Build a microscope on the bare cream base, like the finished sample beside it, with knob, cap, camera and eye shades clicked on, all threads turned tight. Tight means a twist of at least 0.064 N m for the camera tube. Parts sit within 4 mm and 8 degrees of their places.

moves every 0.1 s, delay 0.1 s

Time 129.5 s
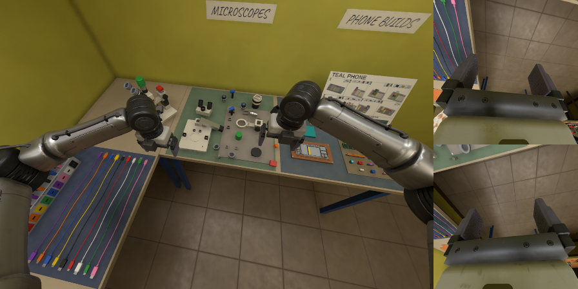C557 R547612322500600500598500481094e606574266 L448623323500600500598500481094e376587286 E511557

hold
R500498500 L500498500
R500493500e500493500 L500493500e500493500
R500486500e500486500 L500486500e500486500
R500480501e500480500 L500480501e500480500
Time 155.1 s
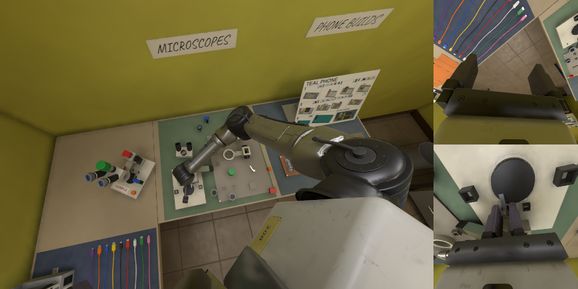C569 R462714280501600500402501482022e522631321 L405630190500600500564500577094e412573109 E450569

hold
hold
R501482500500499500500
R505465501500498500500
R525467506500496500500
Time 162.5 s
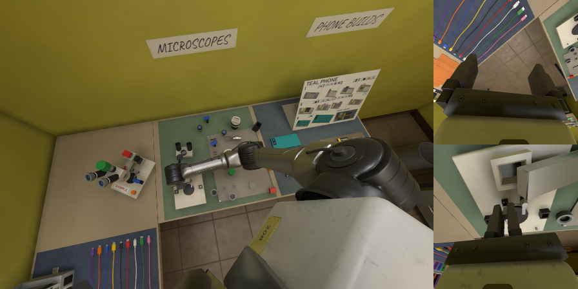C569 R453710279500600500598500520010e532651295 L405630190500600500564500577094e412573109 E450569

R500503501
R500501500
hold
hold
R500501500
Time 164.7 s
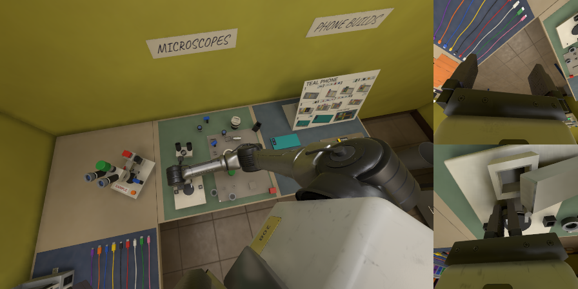C569 R453714279500600500598500521010e532652294 L405630190500600500564500577094e412573109 E450569

hold
hold
hold
hold
R500483500500498500500
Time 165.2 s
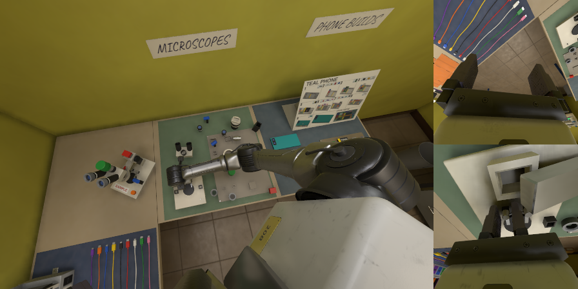C569 R453714279500600500598500521022e532652294 L405630190500600500564500577094e412573109 E450569

R504467501501495501500
R524467505503489501500e524496523
R547479509505485501500e543496530
R562492511505481501500e555494531
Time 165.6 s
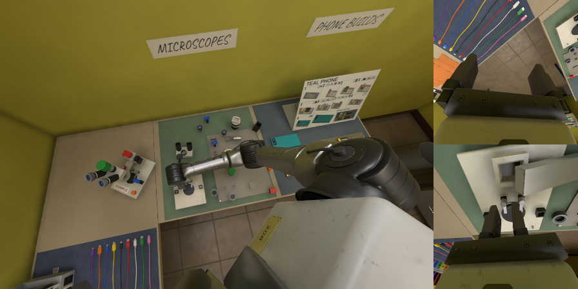C569 R459703280498600503595501532022e542650303 L405630190500600500564500577094e412573109 E450569

R565500511505479502500e560490529
R564503511506477503500e561484528
R564504512506476504500e560479527
R564505512505475504500e560473526
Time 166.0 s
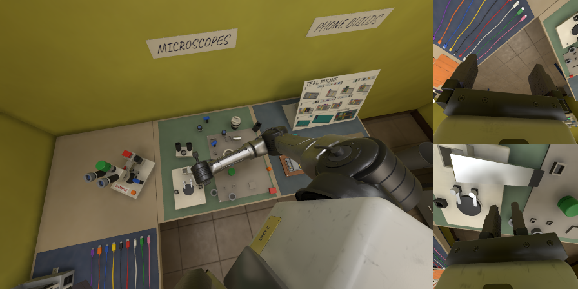C569 R486703284492599510580501560022e567644315 L405630190500600500564500577094e412573109 E450569

R563505511505475505500e558468523
R563504510505475506500e556463521
R563504510504474506500
R563504511503474506500
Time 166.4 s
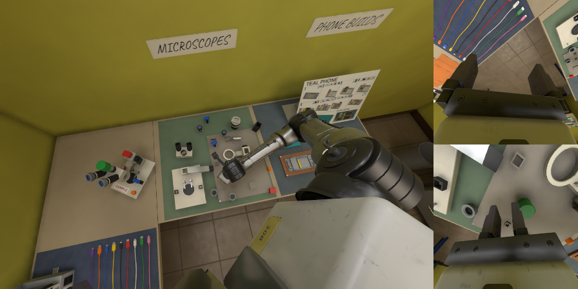C569 R513705289480597512552501585022e591629324 L405630190500600500564500577094e412573109 E450569

R562504510503475506500
R563505509502476506500
R563504509501477507500
R563504510501478507500
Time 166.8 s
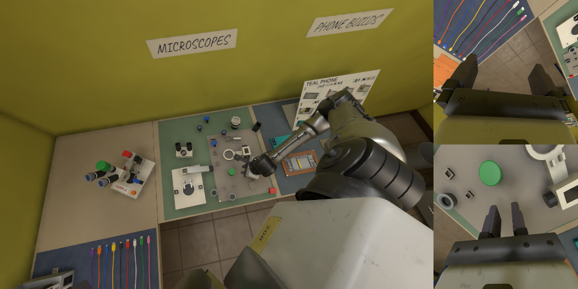C569 R540706293468594506518500598022e609609328 L405630190500600500564500577094e412573109 E450569

R562504509500480506500
R557505507499483505500
R549506507500486504500
R536508505500490502500
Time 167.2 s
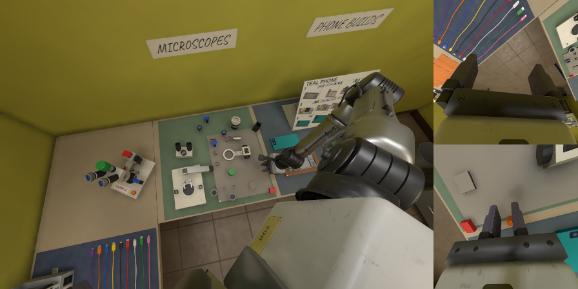C569 R566708297459591495490501600022e618596327 L405630190500600500564500577094e412573109 E450569

R524510503500493501500
R511507501
hold
hold
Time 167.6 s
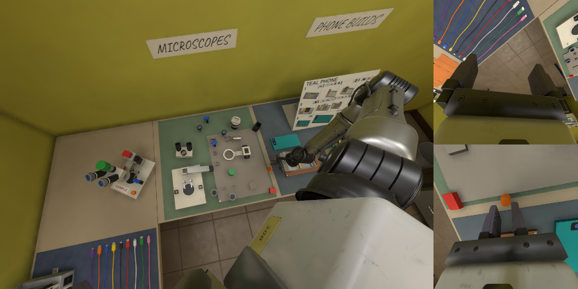C569 R575711298459591492482501598022e620596326 L405630190500600500564500577094e412573109 E450569

R499500501
R499501500500500500515
R497505500
R495509500
R494511499
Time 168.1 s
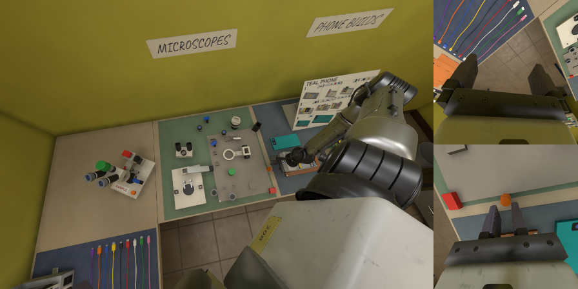C569 R574713298458591492482500598022e619598325 L405630190500600500564500577094e412573109 E450569

R495512499
R494514499e494514498
R493516499e493516498
R494511499
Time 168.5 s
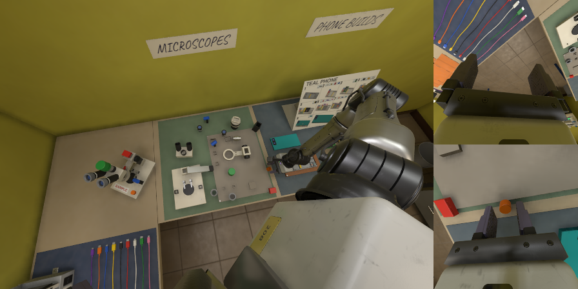C569 R571718298458591492482500598037e617604324 L405630190500600500564500577094e412573109 E450569

hold
hold
hold
R500500500500500500463
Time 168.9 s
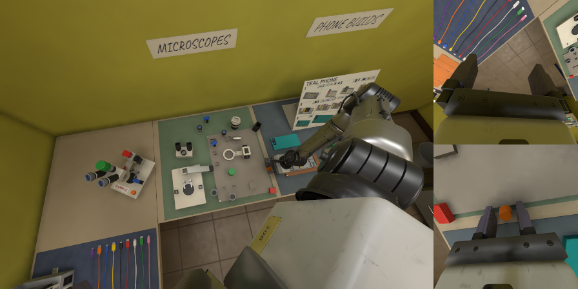C569 R570720298459591492482500598037e617605324 L405630190500600500564500577094e412573109 E450569

hold
R500500500
hold
hold
hold
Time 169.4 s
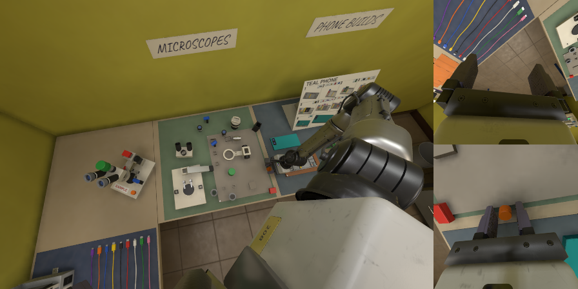C569 R570720298459591492482500598030e617605324 L405630190500600500564500577094e412573109 E450569

hold
hold
hold
hold
R498485499
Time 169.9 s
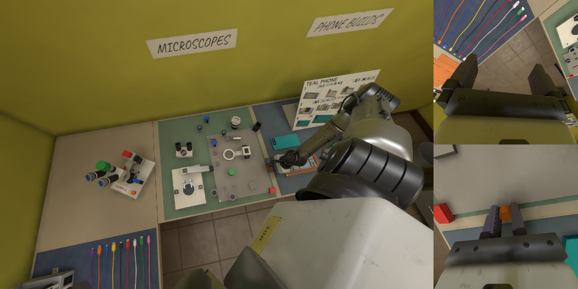C569 R570720297459591492482500598020e617605324 L405630190500600500564500577094e412573109 E450569

R493471497500499499500
R477475491501498497500
R459488483501497496500
R448496477501496495500
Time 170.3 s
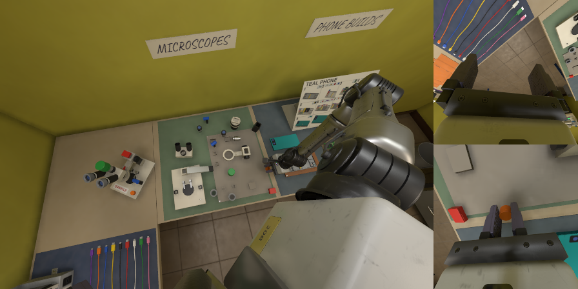C569 R561711294462592492480500598020e613602329 L405630190500600500564500577094e412573109 E450569

R447497476501496494500
R448498477501495493500
R447498477501495492500e458534505
R446498477502495492500e452535503
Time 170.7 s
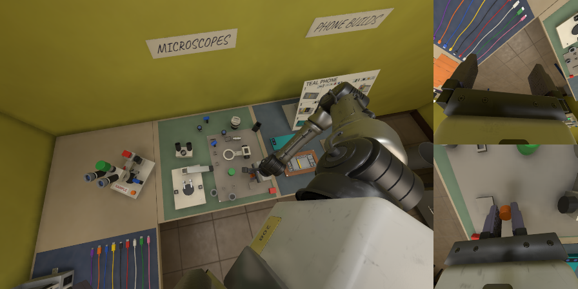C569 R539710284472596492473501596020e598615331 L405630190500600500564500577094e412573109 E450569

R446498477502495492500
R447499477502494492500
R448498477503494493500
R447498477503495493500
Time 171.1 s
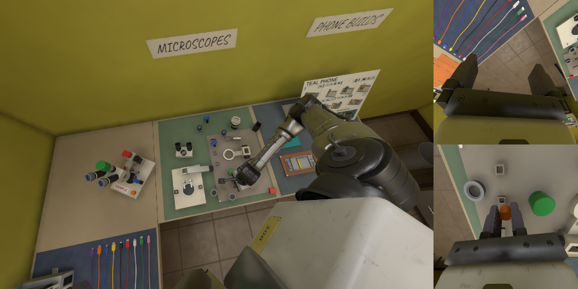C569 R516709274484598493465501594020e576630329 L405630190500600500564500577094e412573109 E450569

R447498477503495493500e438524487
R446498478503495493500
R446497478503496494500
R450498478502496495500
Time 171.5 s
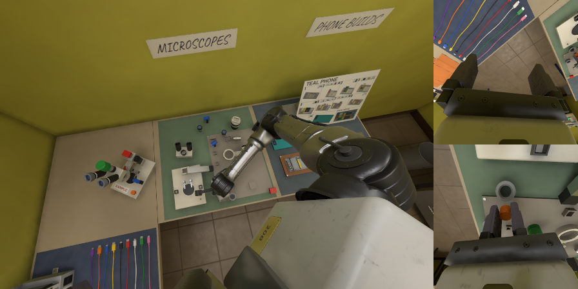C569 R493708264494600497459500591020e550639322 L405630190500600500564500577094e412573109 E450569

R455500480502497496500
R464503485501498497500
R474506489501499498500
R486507495501499499500
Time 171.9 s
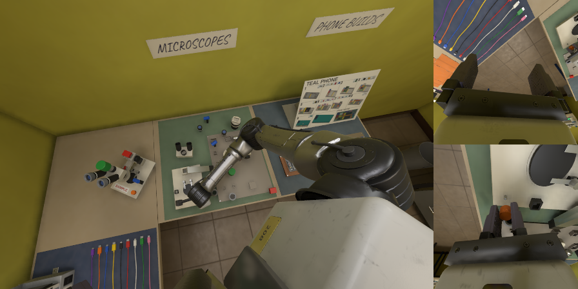C569 R477710257499600499455501589020e534642314 L405630190500600500564500577094e412573109 E450569

R495506498
hold
hold
hold
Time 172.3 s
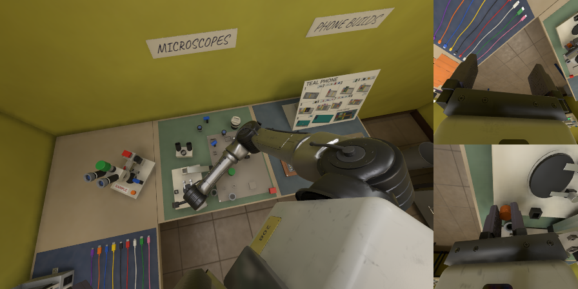C569 R476711257500600499455500589020e532642312 L405630190500600500564500577094e412573109 E450569

R501503501
R501505501
R501506501
R500504500
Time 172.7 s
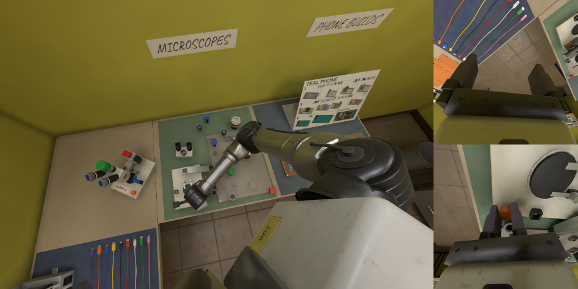C569 R476713257500600499455501589020e532643312 L405630190500600500564500577094e412573109 E450569

R500504500e497499500
R500505500
hold
hold
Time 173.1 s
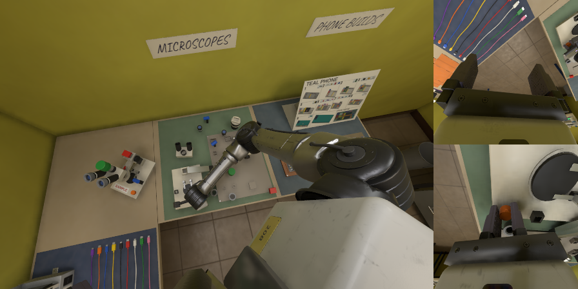C569 R476714257500600499455501589020e532643312 L405630190500600500564500577094e412573109 E450569

hold
R500502500
R500505500
R500507500
R500509500
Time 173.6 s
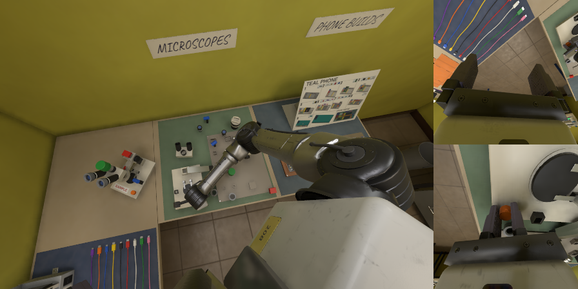C569 R476715257500600499455501589020e532643311 L405630190500600500564500577094e412573109 E450569

R499512500
R500514500
hold
hold
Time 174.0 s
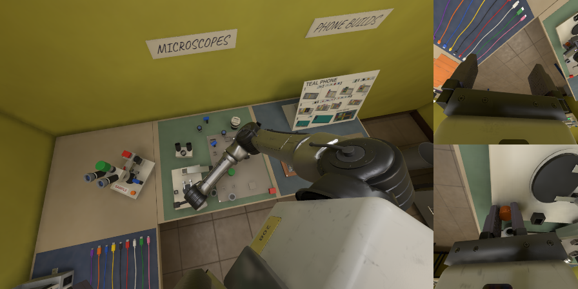C569 R476716257499600499455501589021e532643311 L405631190500600500564500577094e412573109 E450569

hold
hold
hold
hold
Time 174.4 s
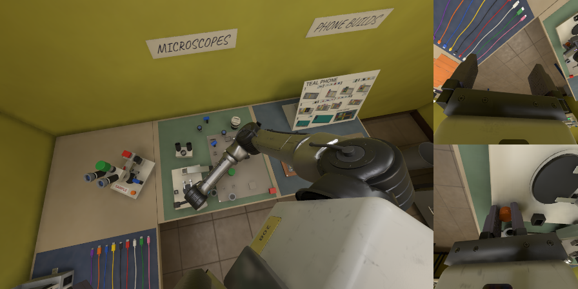C569 R476716257499600499455501589020e532643311 L405630190500600500564500577094e412573109 E450569

R500506500
R500501500
R500499500
R500498500
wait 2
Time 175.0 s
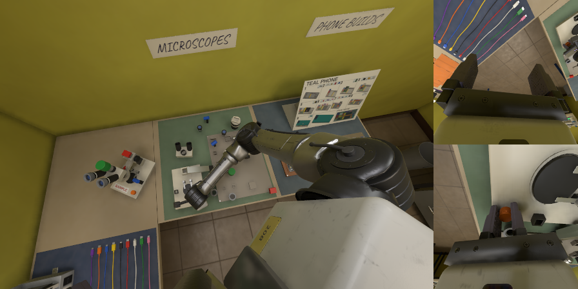C569 R476716257499600499455501589020e532643311 L405630190500600500564500577094e412573109 E450569

R500498500500500500523
hold
hold
hold
hold
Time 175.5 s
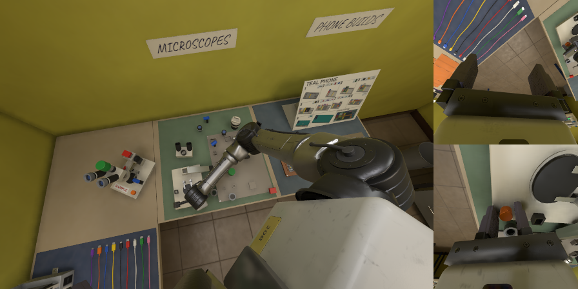C569 R476715257499600499455501589040e532643311 L405630190500600500564500577094e412573109 E450569

hold
hold
hold
R502485506
R504472516
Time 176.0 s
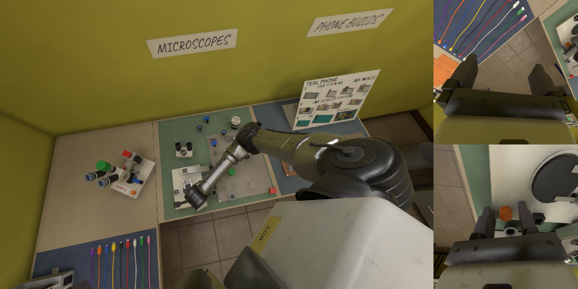C569 R476713258499600499455501589043e533642313 L405630190500600500564500577094e412573110 E450569

R508474537
R513483556501499499500
R516489566e528471539
R516490566500499500500e530469536
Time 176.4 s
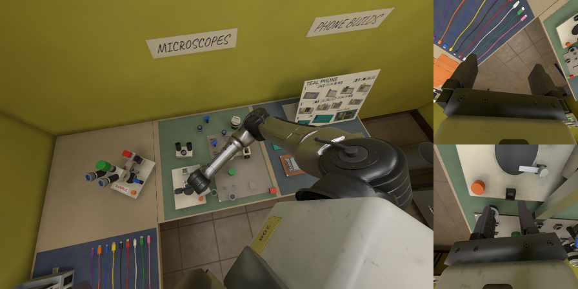C569 R481705278500600500454500589043e542633327 L405630190500600500564500577094e412573109 E450569

R515491566e531470532
R515491565
R515491566500499500500
R515491565
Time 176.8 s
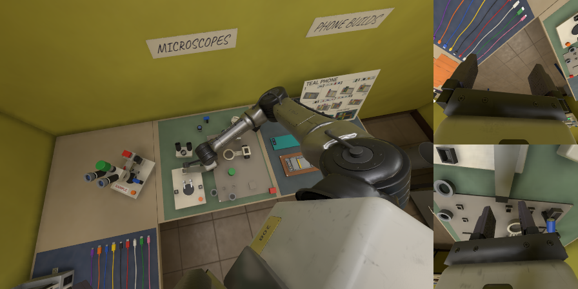C569 R488700306500600500453500588043e555620339 L405630190500600500564500577094e412573109 E450569

R515493561
R513496553
R510501540
R506505527
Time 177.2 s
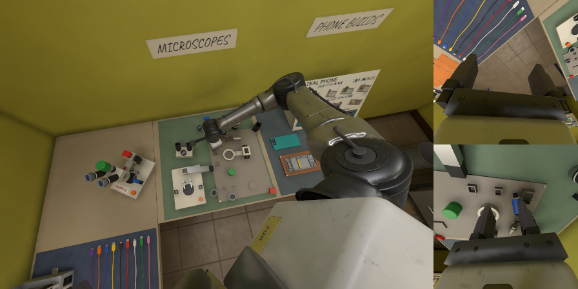C569 R493699329500600499453500588043e563613343 L405630190500600500564500577094e412573109 E450569

R503505514
hold
R500500500
hold
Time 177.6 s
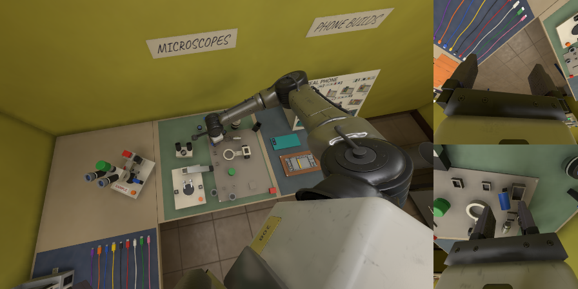C569 R494700333499600500453500588043e564612344 L405630190500600500564500577094e412573109 E450569

hold
hold
R500505500500498499500
R501511499501497499500
R501517499
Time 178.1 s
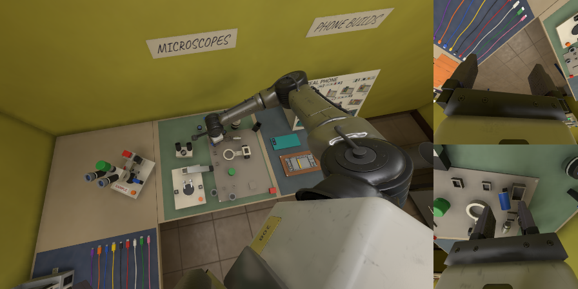C569 R494701333500600500451500587043e563613343 L405630190500600500564500577094e412573109 E450569

R501520499500499500500e493507496
R500519500
R499514500
R500507500
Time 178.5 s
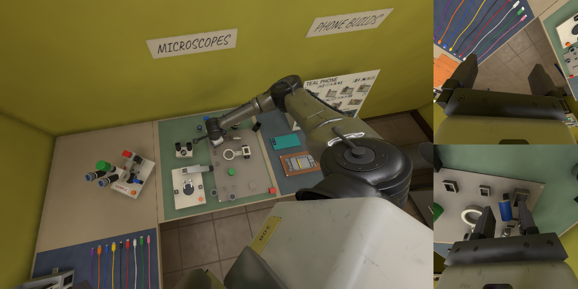C569 R494709332500600500450500587043e560617341 L405630190500600500564500577094e412573109 E450569

hold
hold
R500500500500500500460
R500500500500500500460
R500500500500500500460
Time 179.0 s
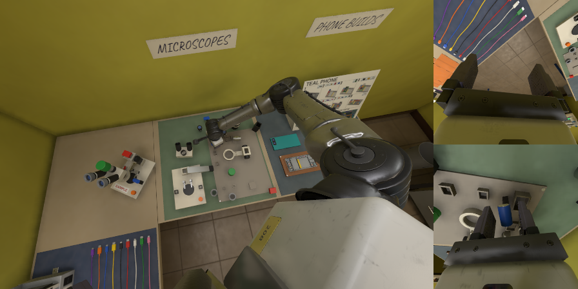C569 R494710332500600500450500587043e560617341 L405630190500600500564500577094e412573109 E450569

hold
R500500500500500500463
hold
hold
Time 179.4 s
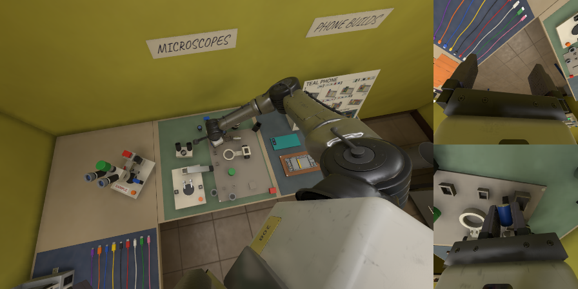C569 R494710332500600500450500587020e560617341 L405630190500600500564500577094e412573109 E450569

hold
hold
hold
R500483500500501500500
R499467497500502500500
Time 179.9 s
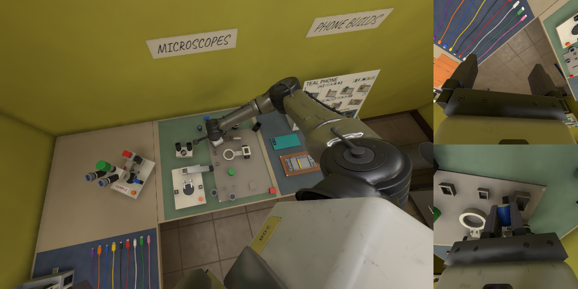C569 R494708332500600500450500587019e561616342 L405630190500600500564500577094e412573110 E450569

R494464484500504500500
R489473466500506500500
R485486450500507500500
R483496444500508500500e478517491
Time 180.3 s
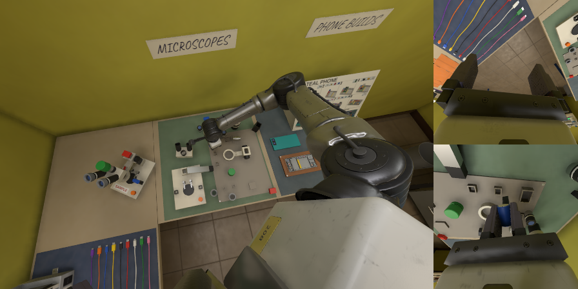C569 R490696320500600501457500590019e560615342 L405630190500600500564500577094e412573109 E450569

R482501443500509500500e473521487
R482502443500509500500
R483503443499509500500
R483503444499509500500
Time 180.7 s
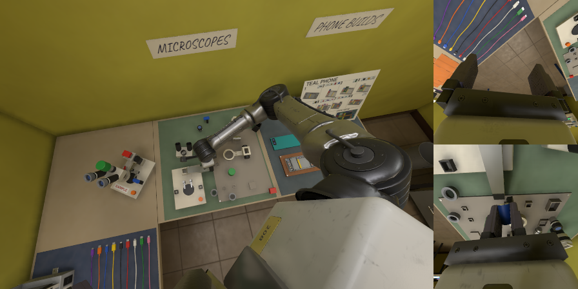C569 R483697295500600500470500595018e549624335 L405630190500600500564500577094e412573109 E450569

R484503448500507500500
R485504453500506500500
R489507464500504500500
R492509475500503500500
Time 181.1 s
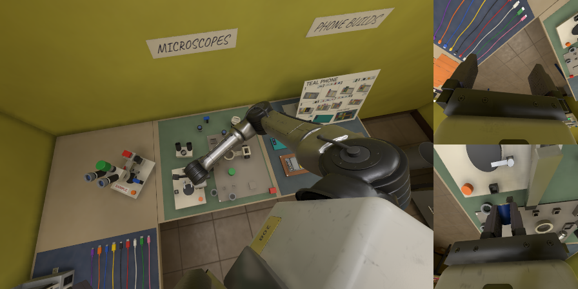C569 R476699276500600500479500598018e539634325 L405630190500600500564500577094e412573110 E450569

R496508488
R499506496e496501498
hold
hold
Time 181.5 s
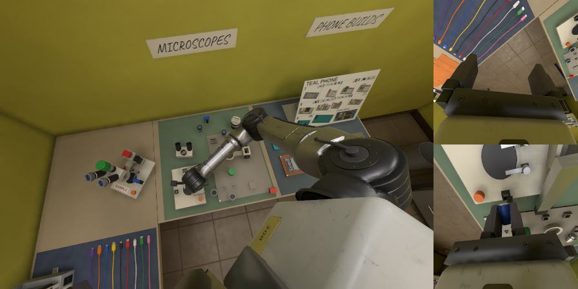C569 R475701272500600500480500598018e536635323 L405630190500600500564500577094e412573109 E450569

hold
R500497500498501500500
R500495500495502500500
R500496500493503501500
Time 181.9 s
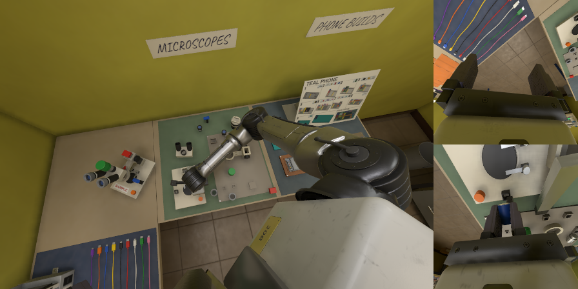C569 R475700272500600497481503598018e537635324 L405630190500600500564500577094e412573109 E450569

R500498500492503501500
R500499499492503501500
R499500500492503501500
R500500500494503501500
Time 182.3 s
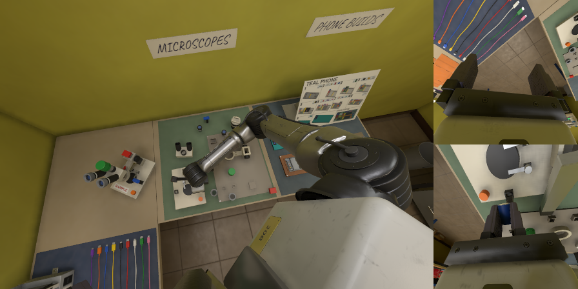C569 R475700272498599485486514598018e541635325 L405630190500600500564500577094e412573109 E450569

R500500500496502501500
hold
R500501500499500500500
hold
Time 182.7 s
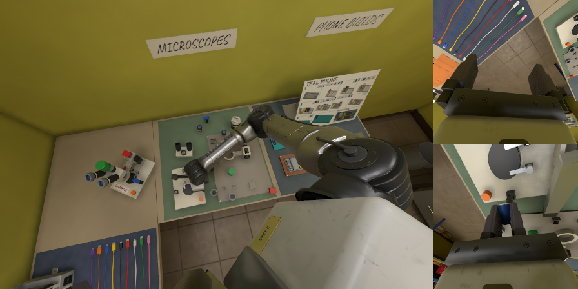C569 R475700272497598481487518598018e542635325 L405630190500600500564500577094e412573109 E450569

hold
R500502500
R500504500
R500504499
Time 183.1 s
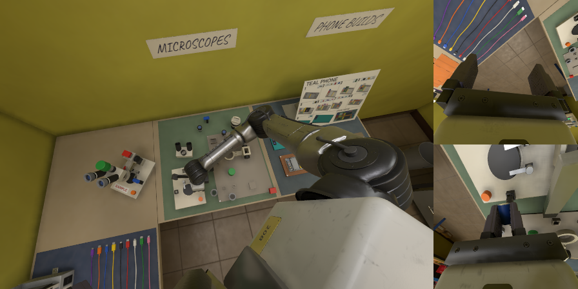C569 R475701272497598481487518597018e542635325 L405630190500600500564500577094e412573109 E450569

R500503499
R500503500
R500504500
hold
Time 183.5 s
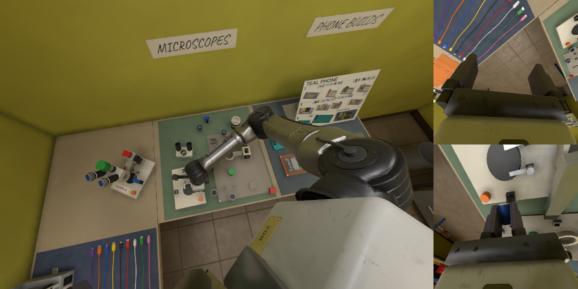C569 R475702272497598481487518598018e542636324 L405630190500600500564500577094e412573109 E450569

hold
R500500500
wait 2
R500503500
R500506500
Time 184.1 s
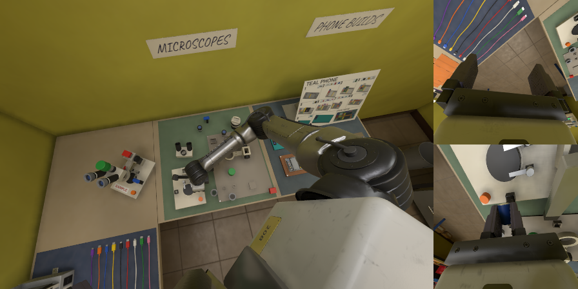C569 R475703272497598481487518598018e542636324 L405630190500600500564500577094e412573109 E450569

R500507500
R500506500
hold
hold
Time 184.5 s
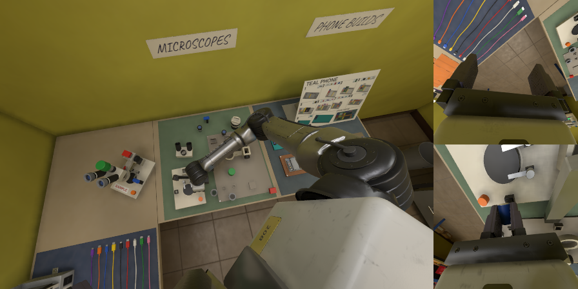C569 R475705272497598481487518597018e542636323 L405630190500600500564500577094e412573109 E450569

R501501500501500500525
hold
R500501500500500500500
hold
hold
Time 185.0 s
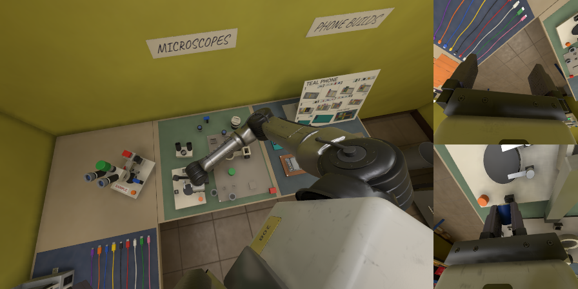C569 R475705272497598482487518598029e542637323 L405630190500600500564500577094e412573109 E450569

hold
hold
hold
hold
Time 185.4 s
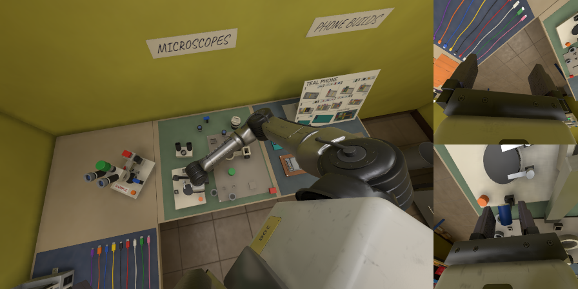C569 R475705272497598482487518598043e542637323 L405630190500600500564500577094e412573109 E450569

hold
R501484504
R502469512
R502473534502502500500
R503488554503503499500
